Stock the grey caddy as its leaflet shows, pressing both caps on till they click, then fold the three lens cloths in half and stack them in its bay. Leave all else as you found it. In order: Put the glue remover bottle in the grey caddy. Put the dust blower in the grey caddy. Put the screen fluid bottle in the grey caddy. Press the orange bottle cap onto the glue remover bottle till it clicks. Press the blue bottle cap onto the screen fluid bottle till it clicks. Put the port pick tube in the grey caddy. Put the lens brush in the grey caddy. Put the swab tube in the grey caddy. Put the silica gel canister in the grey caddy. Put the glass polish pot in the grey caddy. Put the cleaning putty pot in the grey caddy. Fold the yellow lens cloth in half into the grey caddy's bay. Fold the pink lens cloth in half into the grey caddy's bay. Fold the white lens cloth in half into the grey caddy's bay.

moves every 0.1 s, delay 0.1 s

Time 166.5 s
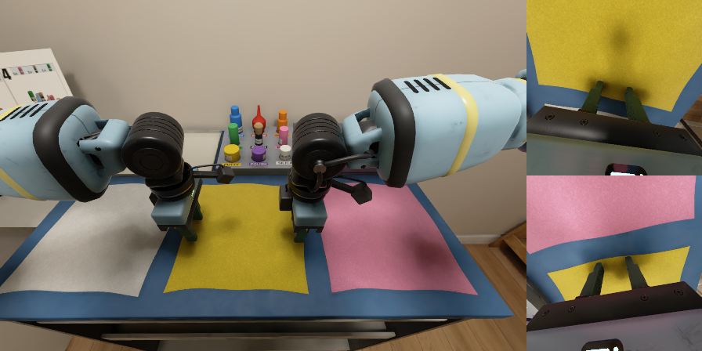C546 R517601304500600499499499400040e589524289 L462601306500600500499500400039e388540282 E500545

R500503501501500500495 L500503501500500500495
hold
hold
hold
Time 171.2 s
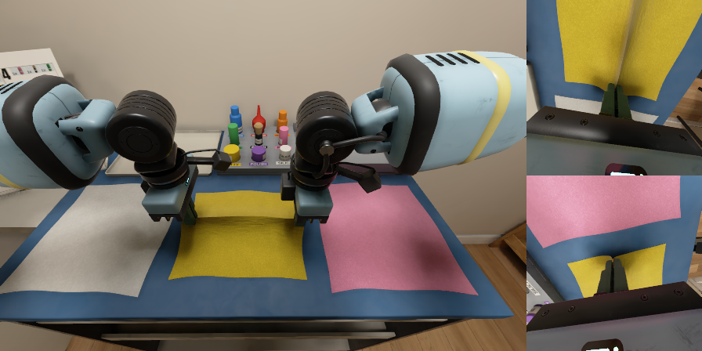C546 R517592304499600500499500400002e590521287 L462592306501600501499501400002e387537282 E500545

R500477500 L500477500
R500477500 L500477500
R500477500 L500477500
R500477500e499487494 L500477500e503485499
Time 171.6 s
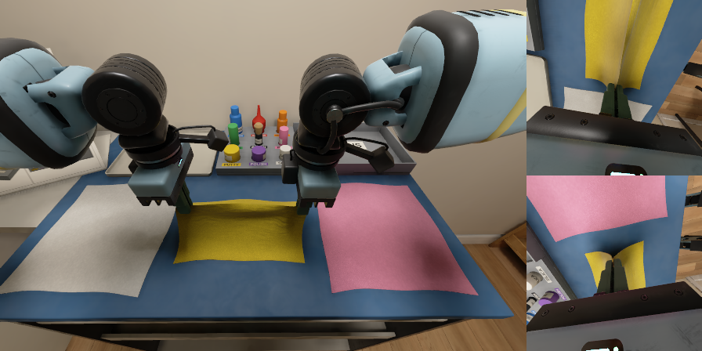C546 R517582304500600500499500400002e591516285 L462582306501600501499501400002e388533281 E500545

R500477501 L500477500
R502477500 L502477500
R503477500 L503477500
R506478500 L505478500
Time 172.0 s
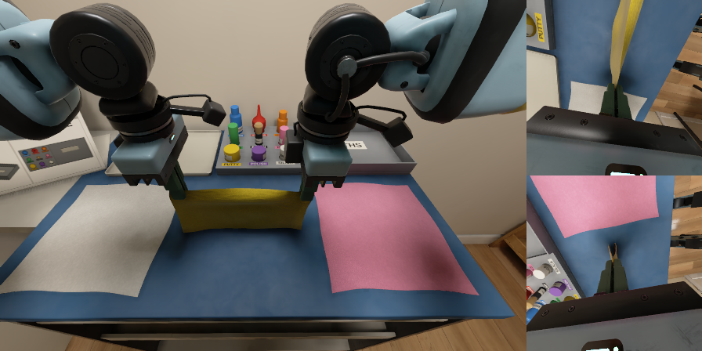C546 R517571304500600500499500400002e591511282 L463571306501600501499501400002e389527280 E500545

R508479501 L508479500500500501500
R511480500 L511480500
R513481500500500499500 L513481501
R513482500 L514482500
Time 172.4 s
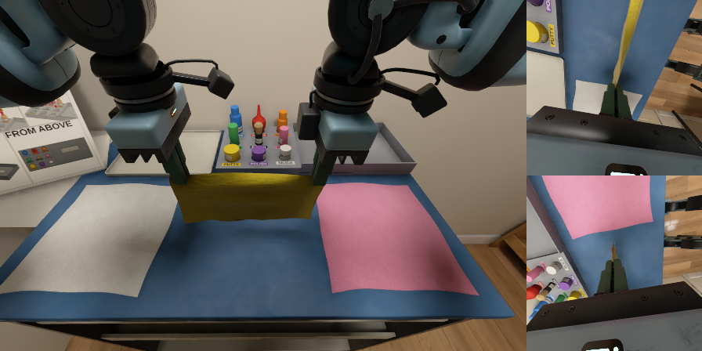C546 R521563304499600500499500400002e594508280 L466563306500600501499501400002e393522282 E500545

R512483500e509504497 L512484500e512488502
R509487500 L509488500e509490501
R506493500 L506493500e505495501
Le502497500
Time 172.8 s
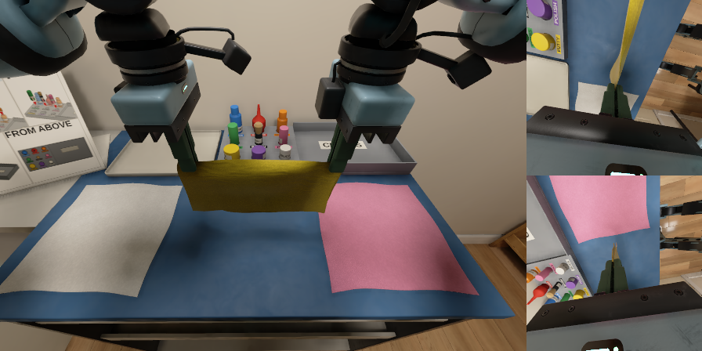C546 R526555304500600500499500400002e597508278 L471556306500600500499500400002e398518283 E500545

R501500500
L500500500
hold
R500500500
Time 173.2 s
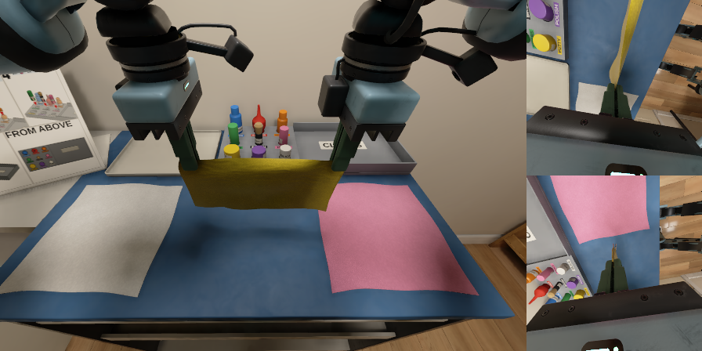C546 R526555304500600500499500400002e598508277 L472555306500600500499500400002e399517283 E500545

hold
hold
hold
hold
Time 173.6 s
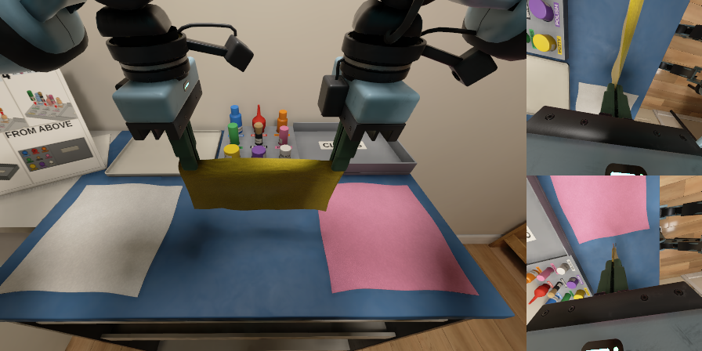C546 R526555304500600500499500400002e598508277 L472555306500600500499500400002e399517283 E500545

hold
hold
hold
hold
